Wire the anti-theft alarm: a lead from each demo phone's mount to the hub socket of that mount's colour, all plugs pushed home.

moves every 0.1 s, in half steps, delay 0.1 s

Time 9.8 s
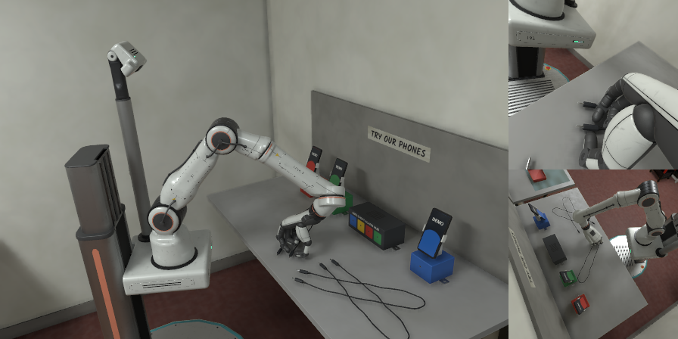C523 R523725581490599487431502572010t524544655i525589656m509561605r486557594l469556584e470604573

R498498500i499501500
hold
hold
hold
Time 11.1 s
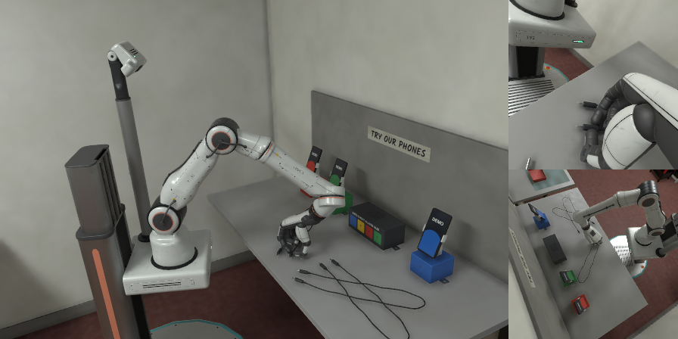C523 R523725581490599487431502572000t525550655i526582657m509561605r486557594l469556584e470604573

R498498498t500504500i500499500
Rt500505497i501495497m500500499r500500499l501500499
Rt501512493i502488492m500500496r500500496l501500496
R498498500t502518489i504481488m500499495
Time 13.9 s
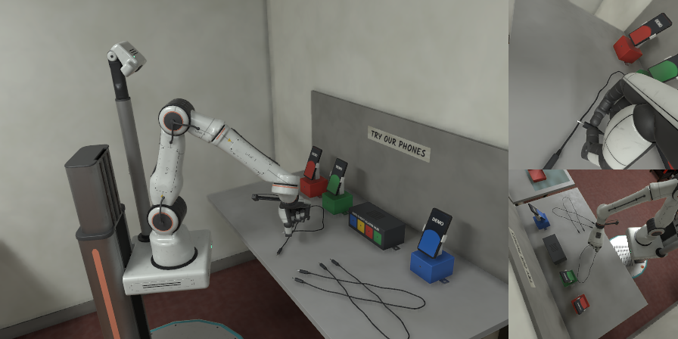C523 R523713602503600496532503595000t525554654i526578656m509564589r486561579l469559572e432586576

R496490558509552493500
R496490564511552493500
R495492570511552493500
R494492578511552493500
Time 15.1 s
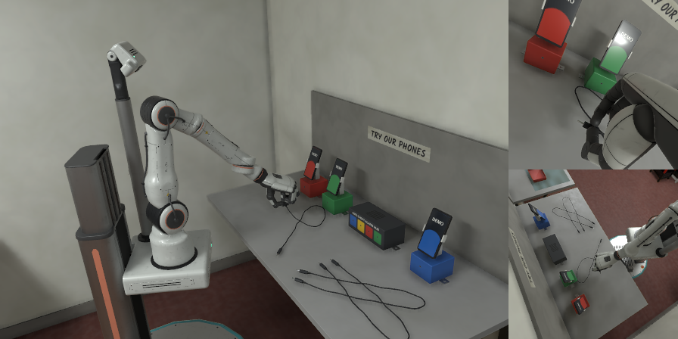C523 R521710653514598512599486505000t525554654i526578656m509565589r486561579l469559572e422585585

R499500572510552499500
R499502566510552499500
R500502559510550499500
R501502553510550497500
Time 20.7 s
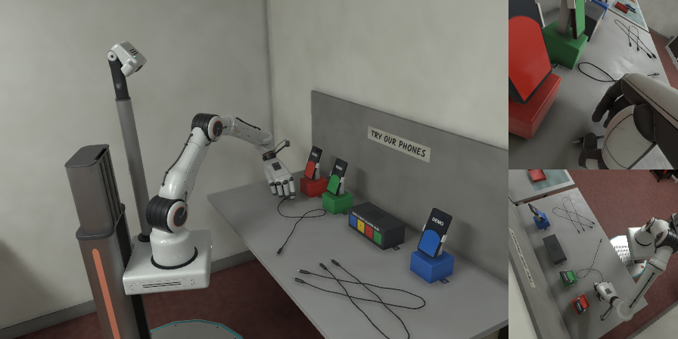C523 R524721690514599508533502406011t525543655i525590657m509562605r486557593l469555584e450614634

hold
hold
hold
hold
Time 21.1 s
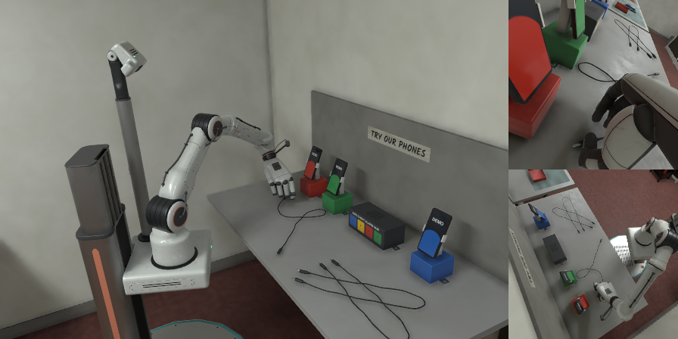C523 R524721690514599508533502406011t525543655i525590657m509562605r486557593l469555584e450614634

hold
hold
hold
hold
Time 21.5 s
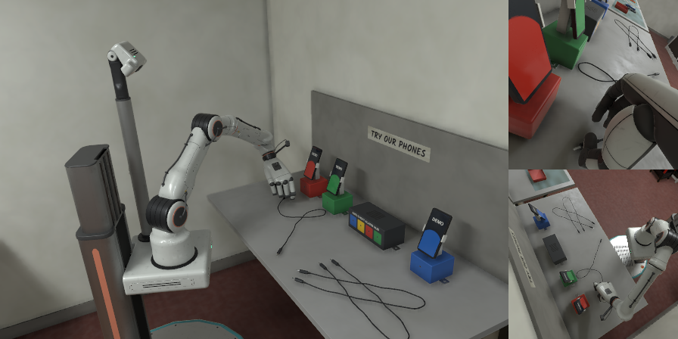C523 R524721690514599508533502406011t525543655i525590657m509562605r486557593l469555584e450614634

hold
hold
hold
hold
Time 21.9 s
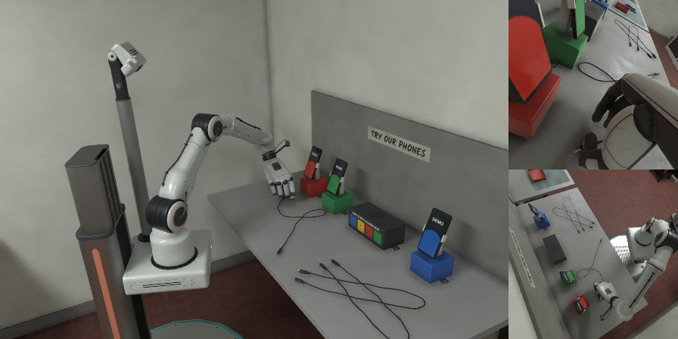C523 R524721690514599508533502406011t525543655i525590657m509562605r486557593l469555584e450614634

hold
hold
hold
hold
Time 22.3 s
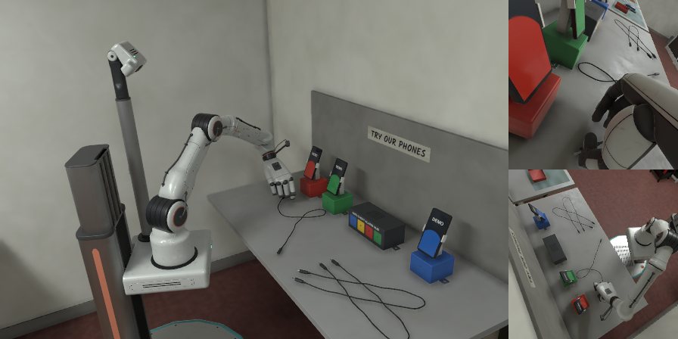C523 R524721690514599508533502406011t525543655i525590657m509562605r486557593l469555584e450614634

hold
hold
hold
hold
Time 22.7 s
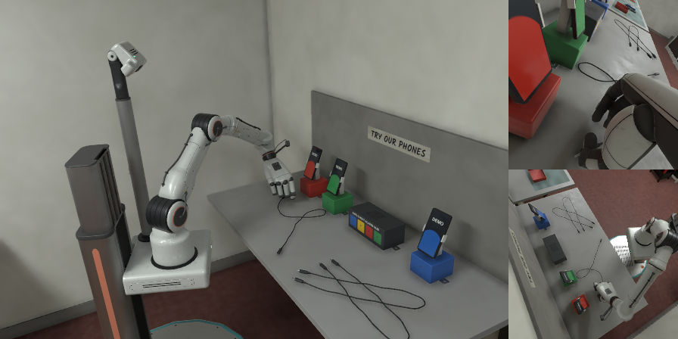C523 R524721690514599508533502406011t525543655i525590657m509562605r486557593l469555584e450614634

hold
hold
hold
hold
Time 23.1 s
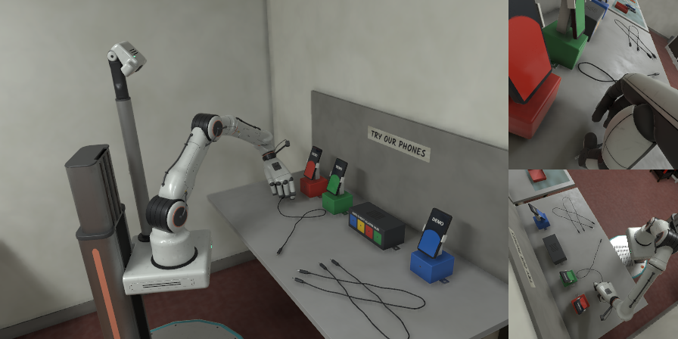C523 R524721690514599508533502406011t525543655i525590657m509562605r486557593l469555584e450614634

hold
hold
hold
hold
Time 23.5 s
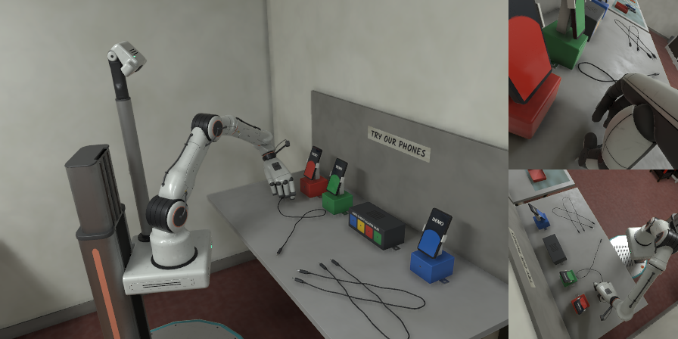C523 R524721690514599508533502406011t525543655i525590657m509562605r486557593l469555584e450614634

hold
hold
R496492497500490500500
R494488499500480500500
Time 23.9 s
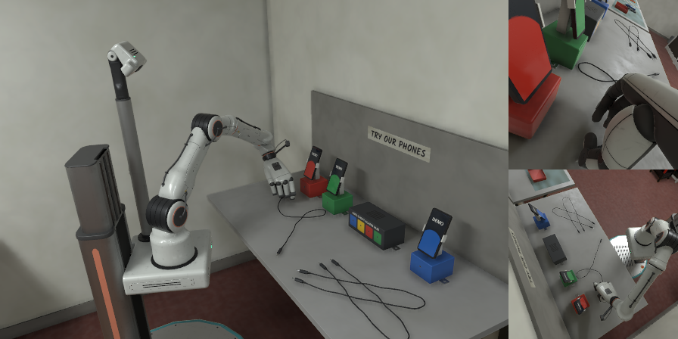C523 R524720690514599508536502407011t525543655i525590657m509562605r486557593l469555584e449613633

R490488499500468500500
R486490500500458500500
R484492500500456500500
R482494500500456500500
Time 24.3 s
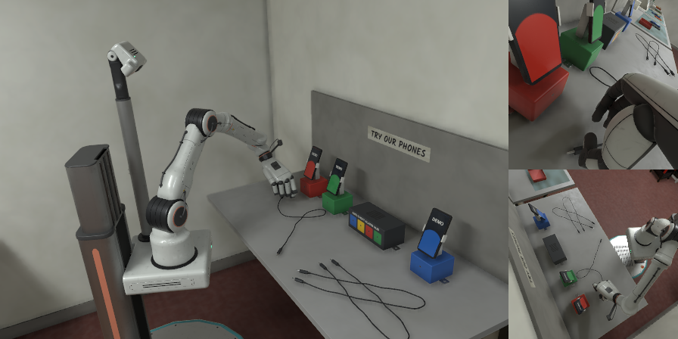C523 R522719690511599511561502421011t525543655i525590657m509562605r486557593l469555584e444606627

R482496502500454500500
R482496502502454500500
R486498502502458500500
R488502500500462500500
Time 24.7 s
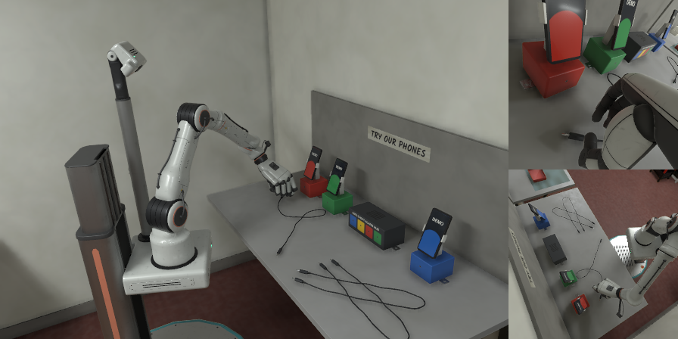C523 R518719691506599515584503446011t525543655i525590657m509562605r486557593l469555584e439599620

R492504503500468500500
R496506503502478500500
R498504502502490500500
hold
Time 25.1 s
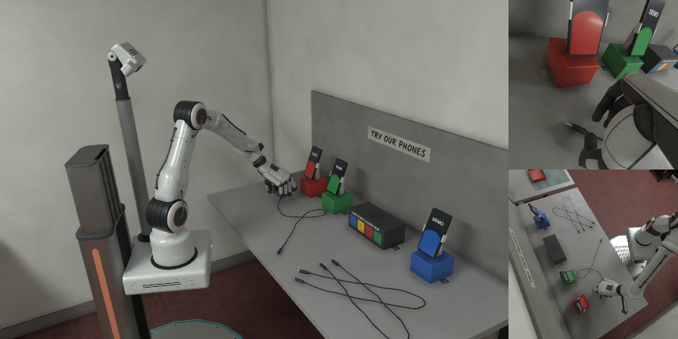C523 R517720692503599515592503461011t525543655i525590657m509562605r486557593l469555584e438597617

hold
R500498498500500500500
hold
R500500502
R501502506500498498500
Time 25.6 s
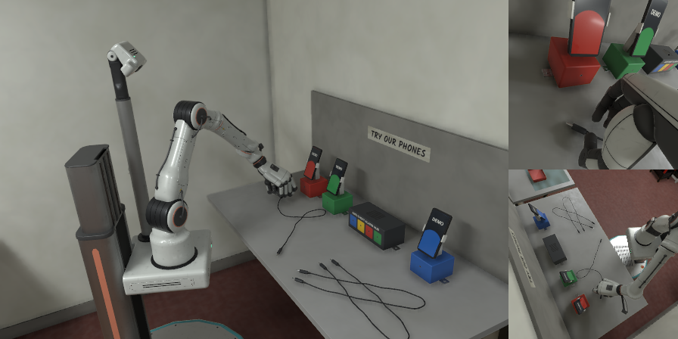C523 R517720692503599515592503462011t525543655i525590657m509562605r486557593l469555584e438597617

R501502508500496498500
R501502508
R501504508500498500500
R501506506500498500500
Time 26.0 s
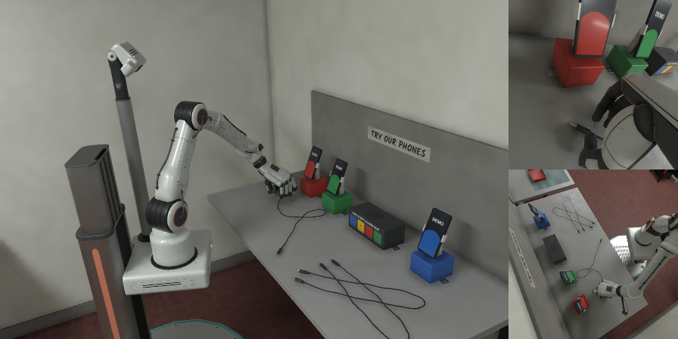C523 R518721695503599515593502464011t525543655i525590657m509562605r486557593l469555584e439598619

R499506506
R499506506500498500500
R500508502
R500510498
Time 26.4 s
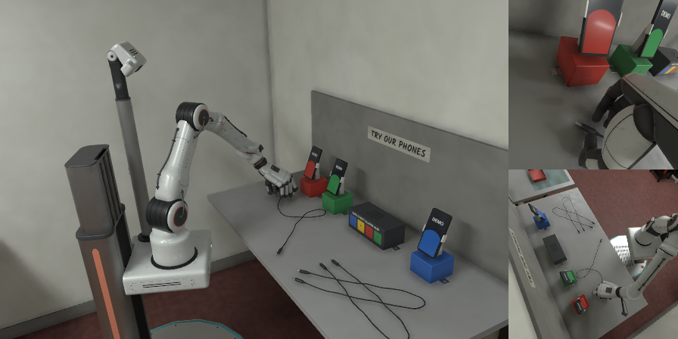C523 R518723696503599515594502465011t525543655i525590657m509562605r486557593l469555584e440600620

R498510498
R498508498
R498508498
R498498498i499500500
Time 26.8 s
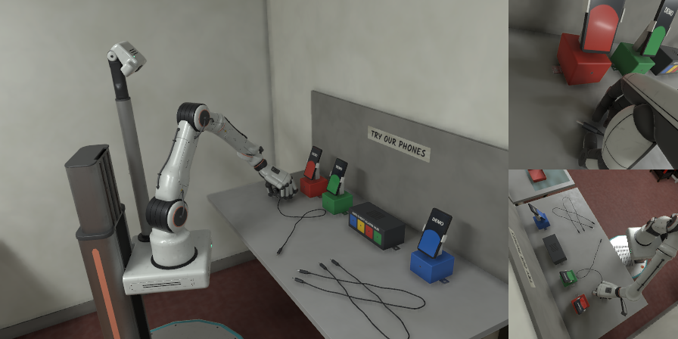C523 R518725696503599515594502465011t525543654i525589656m509562605r486557593l469555584e440600621

hold
hold
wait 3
Rt500505500i501495500
hold
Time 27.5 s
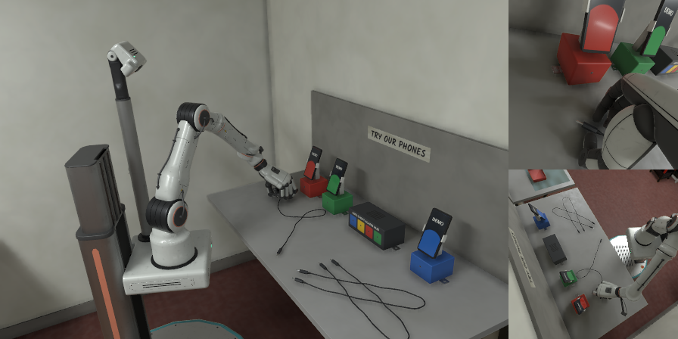C523 R518725696503599515594502465010t525544654i525589656m509562605r486557593l469555584e440600621

Ri501495500
Rt499503500i500495500
Ri500495500
Rt500503500i500495500
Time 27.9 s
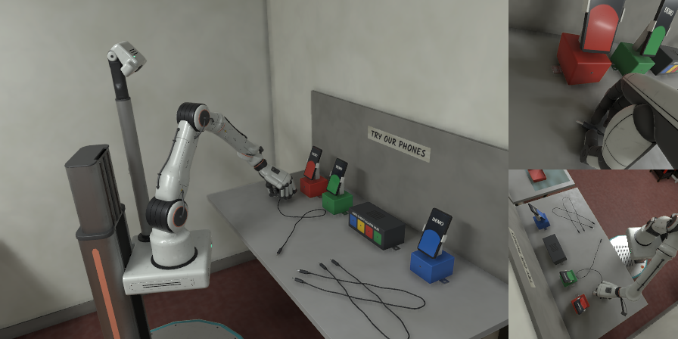C523 R518725696503599515594502465002t524549655i526583657m509562605r486557593l469555584e440600621

Rt500503500i500495500
Rt500504500i500495500
Rt501503498i501497498
Rt502510494i502490493m500500497r500501497l501501497
